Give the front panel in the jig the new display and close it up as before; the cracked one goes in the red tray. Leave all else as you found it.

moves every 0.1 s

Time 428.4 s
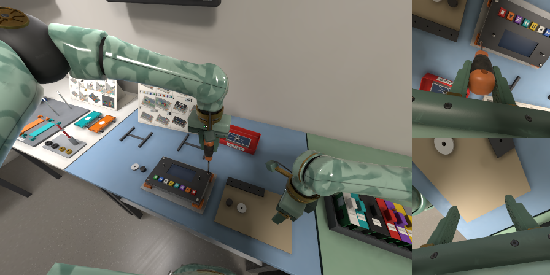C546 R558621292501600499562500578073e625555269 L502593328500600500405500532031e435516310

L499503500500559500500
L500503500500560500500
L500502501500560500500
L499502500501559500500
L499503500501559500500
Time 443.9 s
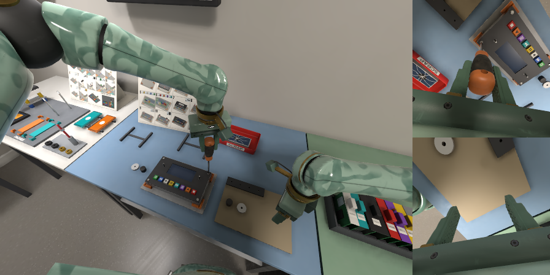C546 R558621292501600499562500578073e625555269 L502593329500600500401500489031e438510308

L499503500500559500500
L499503500500559500500
L499503500500559500500
L499503500500560500500
L499503500500559500500
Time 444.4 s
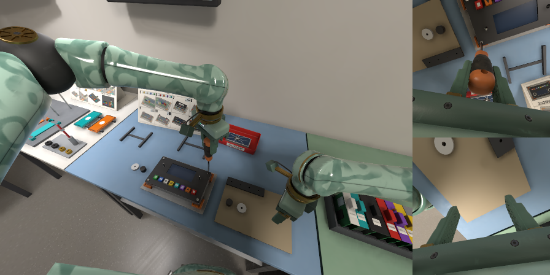C546 R558621292501600499562500578073e625555269 L502593328500600500447500585031e433522312

L499503500500559500500
L499503501501559500500
L499503501501560500500
L499503501501560500500
L499503501501560500500
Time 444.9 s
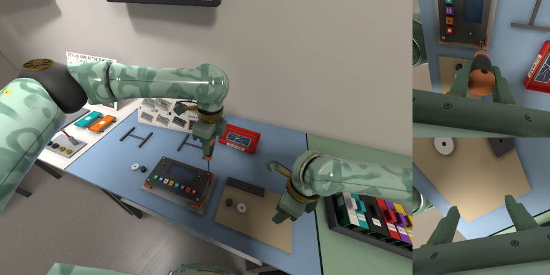C546 R558621292501600499562500578073e625555269 L502594328500600499553501585031e431533313

L499503501501559499500
L499503500501559499500
L499503500502559499500
L500503500501560499500
L500503501501559499500
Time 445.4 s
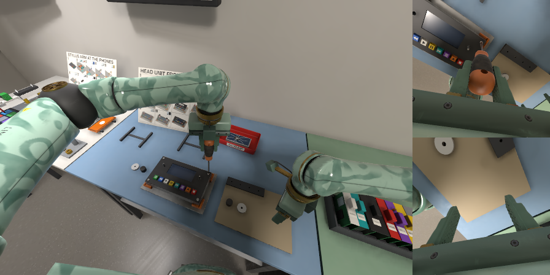C546 R558621292501600499562500578073e625555269 L502594328499600499599501489031e431543313

L500503501501559499500
L499503501501559499500
L499503501501559499500
L500503501501556499500
L500502500500535499500
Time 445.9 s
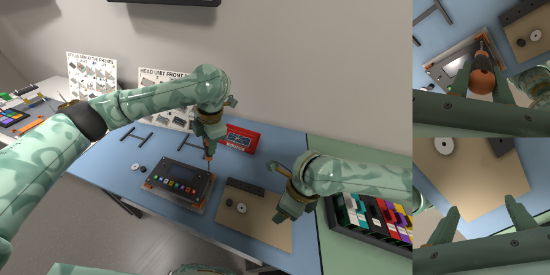C546 R558621292501600499562500578073e625555269 L502594328499600500541500409031e432552312

L500502500500512499500
hold
hold
L500498500500497499500
L500494500500489499500
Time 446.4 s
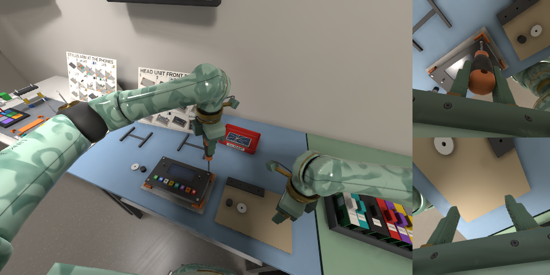C546 R558621292501600499562500578073e625555269 L502593328500600500541500409031e432553312

L500494500500471499500
L500497499500453500500
L500498499500444500500
L500499500500442500500
L500499500500443500500
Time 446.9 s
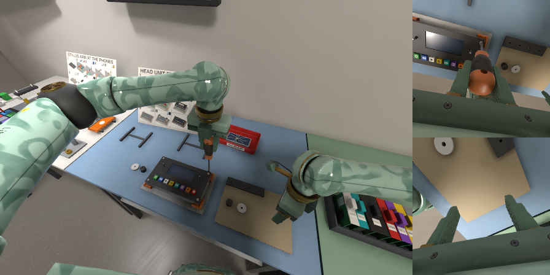C546 R558621292501600499562500578073e625555269 L502592328500600500598500479031e431543313

L500499500499442500500
L500499500499443500500
L500499500500443500500
L500499500500443500500
L500499499499442500500
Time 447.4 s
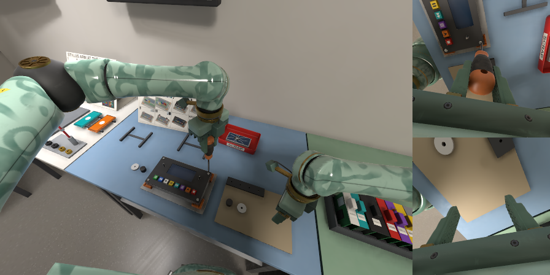C546 R558621292501600499562500578073e625555269 L502592328500600500563500578031e431532313

L500499499499442500500
L499499500500443500500
L499499500500443500500
L500499500499442500500
L500499500499442500500
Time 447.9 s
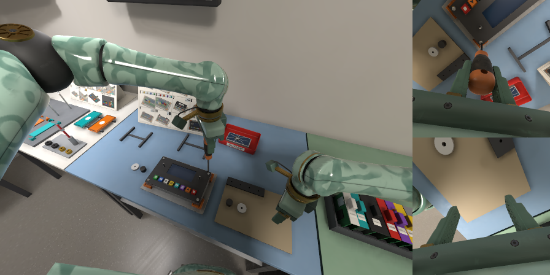C546 R558621292501600499562500578073e625555269 L502592329500600500458500591031e433521311

L500499499499443500500
L500499499500443500500
L500499499500443500500
L499499500499443500500
L499499500499443500500
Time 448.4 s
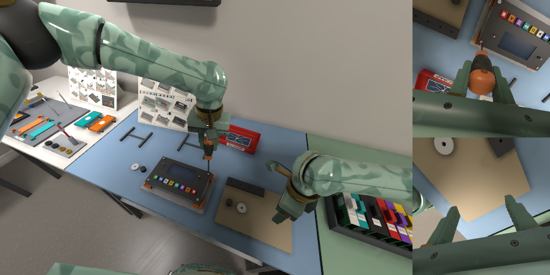C546 R558621292501600499562500578073e625555269 L502592329500600500400500504031e437510308

L500499500500443500500e508486494
L500499499500447500500e502496498
L499503499500468500500
L499506500500492500500e499506503
L500505499500521500500e495514506
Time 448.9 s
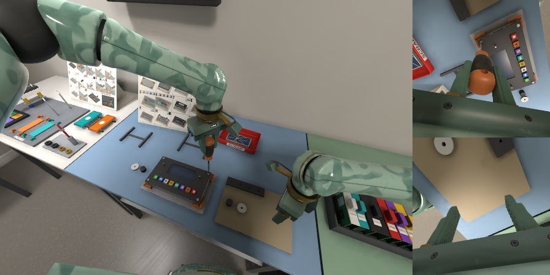C546 R558621292501600499562500578073e625555269 L502593329500600500413500450031e439508307

L500503499500544500500
L500503500500553500500
L500503500500555500500
L499503500500555500500
L499503500500555500500
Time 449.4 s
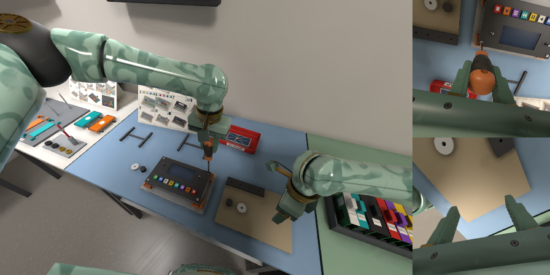C546 R558621292501600499562500578073e625555269 L502593329500600500411500546031e434518311

L499503500500555500500
L499503500501555500500
L499503500501555500500
L500502501501556500500
L500503501501555500500
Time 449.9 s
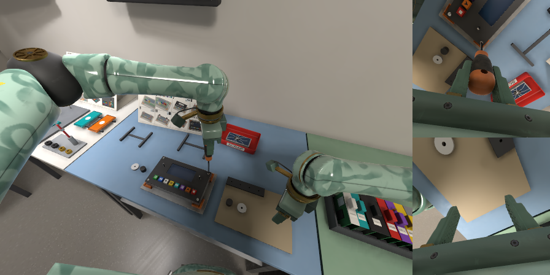C546 R558621292501600499562500578073e625555269 L502593328500600499495501600031e432529313

L500503500501555500500
L499502500501554500500
L499502500501554499500
L499502501501555499500
L500502500501556500500
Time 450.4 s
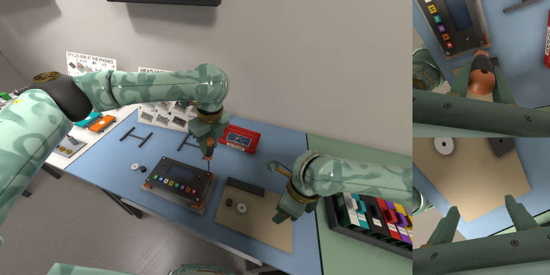C546 R558621292501600499562500578073e626555269 L502593328500600499583501555031e431538313

L500502500501555500500
L500502500501551499500
L499502501501532499500
L500502501501512499500
hold
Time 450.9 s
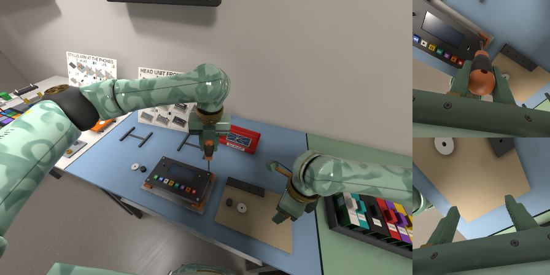C546 R558621292501600499562500578073e626555269 L502594328500600499600500499031e431544313

hold
L500502500501523499500
L500503500501546499500
L500503500501555499500
L500503501501552499500e502523497
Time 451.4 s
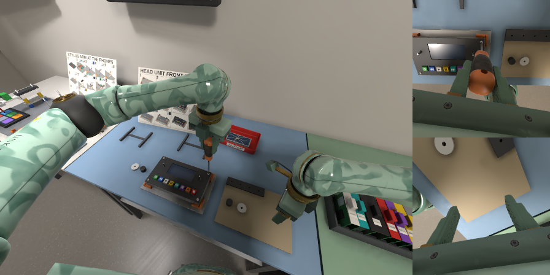C546 R558621292501600499562500578073e625555269 L502593328499600499580500439031e432549313

L500503501501533499500
hold
L500503500501503499500
hold
L500502500501505499500
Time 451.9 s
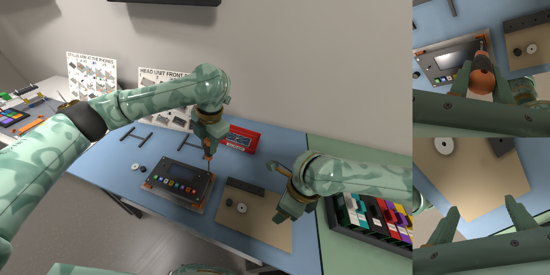C546 R558621292501600499562500578073e626555269 L502593328500600499567500425031e432552312

L500502500501522499500
L500503500501537499500
L500503500501528500500
hold
hold
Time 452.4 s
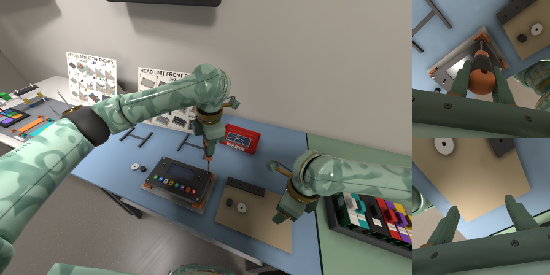C546 R558621292501600499562500578073e625555269 L502593328500600500537500407031e433555312

L500502501500496499500
L500500501500490499500
L500491500500491500500
L502482500501493500500
L511480502500479500500
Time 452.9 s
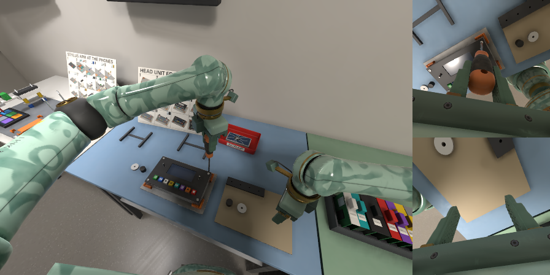C546 R558621292501600499562500578073e626555269 L503589328500600500552500415031e433551312

L521484504499462500500e518477503
L530487506499454499500e526479502
L537491507498452497500
L541496508495451494500
L544499508492451491500
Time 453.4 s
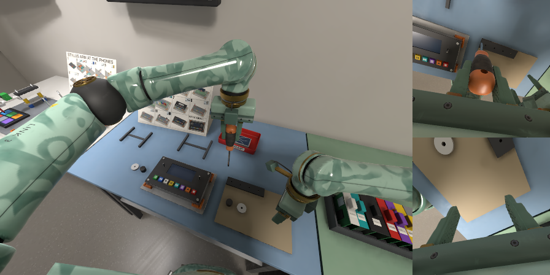C546 R558621292501600499562500578073e625555269 L521584333507600495599492487031e447540314

L545501508489452489500
L544505508487453489500
L539518506484453490500
L533532505481454492500
L523541503479454495500
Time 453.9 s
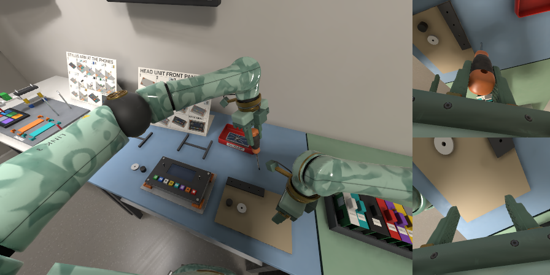C546 R558621292501600499562500578073e625555269 L542595337533593484569488572031e460546311

L513543501480458497500
L505533500488474499500
L498520501497491501500
L488516505502499505500
L477518509505500510500
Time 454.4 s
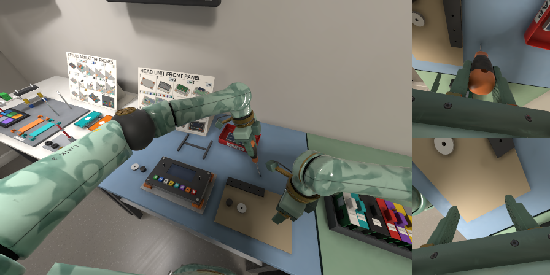C546 R558621292501600499562500578073e625555269 L542608339537591483542499591032e460555310

L470524513506500513500
L470529513506501516500
L473532511507501516500
L477533509507501515500e508503498
L479535508506500514500
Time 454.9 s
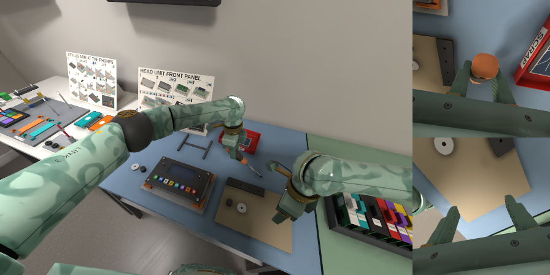C546 R558621292501600499562500578073e625555269 L527623345515599494542500591031e459557310

L481535508506500514500
L486534505505501512500
L489532504505501509500
L493526502503501506500
L495519501
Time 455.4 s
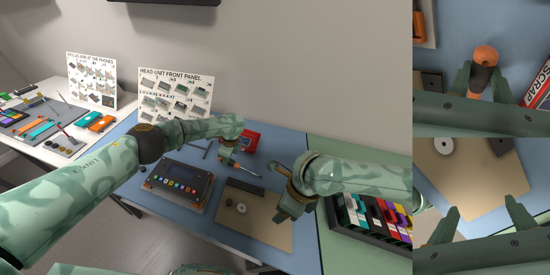C546 R558621292501600499562500578073e625555269 L522639347501600499542500591032e465563306

L497513500
L497509500
L498506500
L498506500501500502512
hold
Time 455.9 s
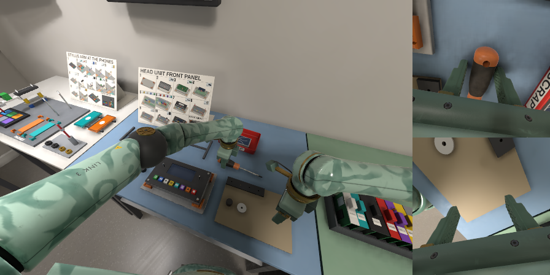C546 R558621292501600499562500578073e625555269 L521642348501600500542500591044e466565305

hold
hold
hold
hold
hold
R473500507500491500489 L500480500
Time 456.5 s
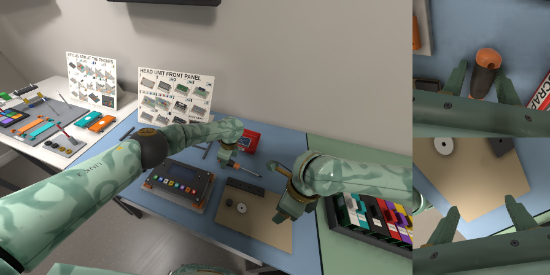C546 R558621292501600499562500578073e625555269 L521642347500600500542500591044e466565305

R447501514500481500479 L499461499
R440503516501478500500 L491459500e478475514
R449507514501481501500 L482466499e472477514
R468516508500488501500 L469475497
R485522503 L455483497499499500503
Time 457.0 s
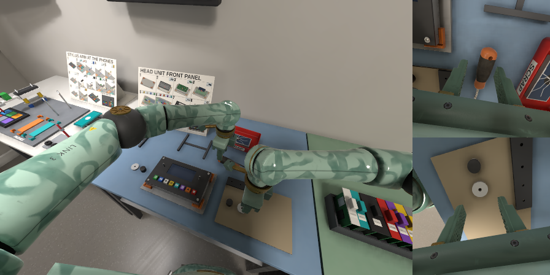C546 R533625298501600499534500594052e603562289 L513624347500600501542499591044e451554312

R495516500 L443491497499498500500
L435497496499498500503
L432499496
L431499496499499501500
L431500495499498501500
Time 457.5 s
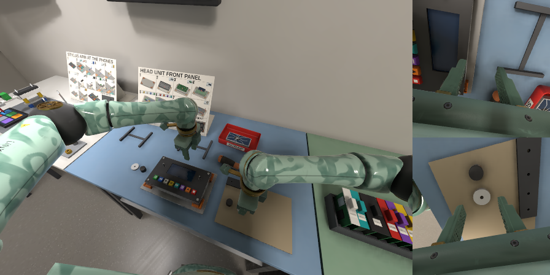C546 R531629299500600499534500594052e602565288 L479622345500600501540499592048e417552309

L431500495e445494478
L430499496500498500500e447492474
L431499496500498500503
L431500495
L432501496499499501503
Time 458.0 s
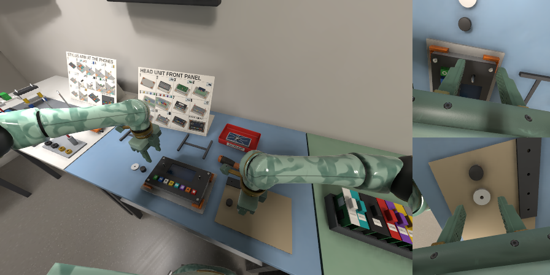C546 R531629299500600500534500594052e602565288 L442622342500600501537499593051e390549293

L440504496
L451509496500498501500
L470518498
L487524500
L497517500
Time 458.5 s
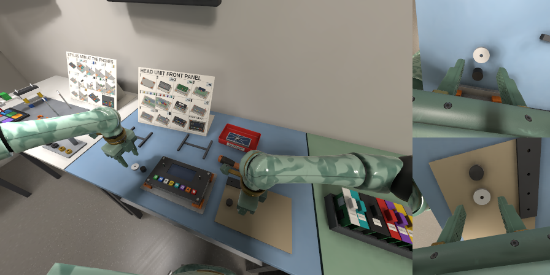C546 R532629299500600500534500594052e603565288 L420630340500600500535500594052e381552283

hold
hold
hold
L500500500
hold
R500502500 L500502500
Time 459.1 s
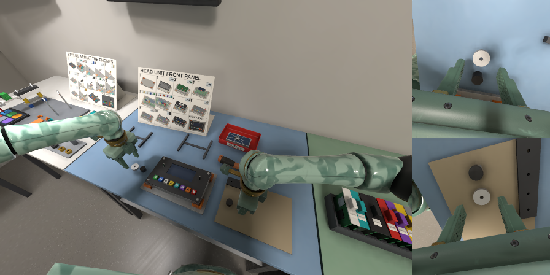C546 R531629299500600500534500594052e602565288 L420631340499600500535500594052e381552283

R500512500 L500512499
R500522500 L500522500
R500525500 L500525500
R500521500 L500521500
R501512499501500500500 L501511499
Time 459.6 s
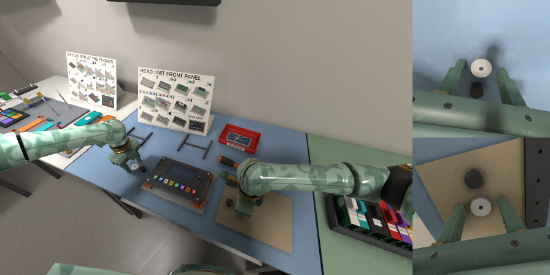C546 R531639299500600499534501594052e601571286 L420642340500600500535500594052e383557285

hold
hold
L499500500
R500500500500500500460 L499500500500500500460
R500500500500500500460 L500500499500500500460
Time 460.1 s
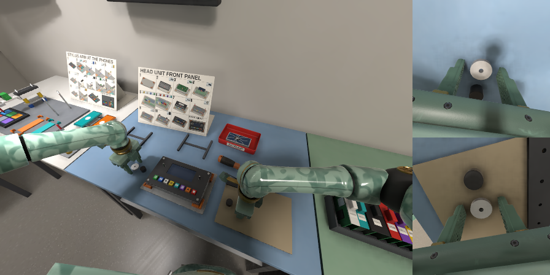C546 R532641299500600500534500594052e601572285 L420643340500600500535500594047e384558285

R500499500500500500460 L500499499500500500460
R500499500500500500490 L500499500500500500490
R500499499500500500490 L500499500500500500490
R500500499500500500490 L500500500500500500490
hold
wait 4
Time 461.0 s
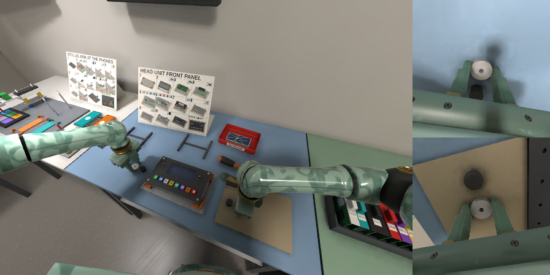C546 R532641299500600500534500594032e601572286 L420643340500600500535500594032e384558285

R500482500 L500481499
R499465501 L501463499
R496462502 L505459499
R491467505 L511465498e498483502
R482474511 L521473497
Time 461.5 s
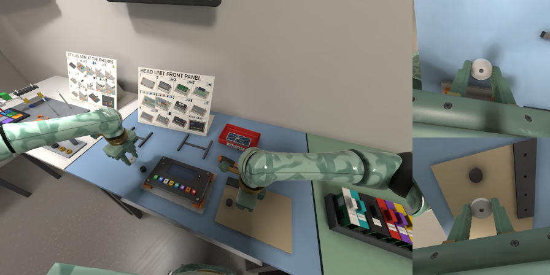C546 R530626300500600500534500594032e601562290 L422627340500600501535500594032e381551284

R473483517 L531481496
R465491522 L542489494
R460495525 L549494493
R457498528e457503514 L553498492
R456499528e455505511 L551500492
